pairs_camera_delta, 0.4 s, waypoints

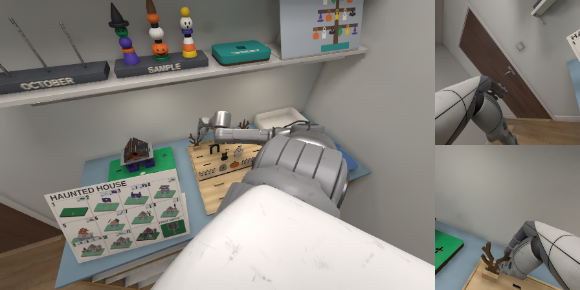R -99 -57 929, -36 66 66, -30 -75 58, 7, tips 16 34 135, 17 67 136, 7 47 81, -11 43 71. L -585 457 295, -40 42 82, 75 66 2, 104, tips 9 10 133, 25 -112 135, 6 -113 135, -11 -113 131. Base. Head -58 47. Camera 1570, 0 -68 -73

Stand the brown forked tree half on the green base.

R: position x=-1 y=+0 z=+2 grip=-7 thumb thumb_x=+2 thumb_y=+10 thumb_z=+0 index index_x=+1 index_y=-11 index_z=+0 middle middle_x=+0 middle_y=+0 middle_z=+0 ring ring_x=+0 ring_y=+0 ring_z=+1 | L: position x=+0 y=+0 z=+0 | base forward=+0 left=+0 turn_left=+0.0
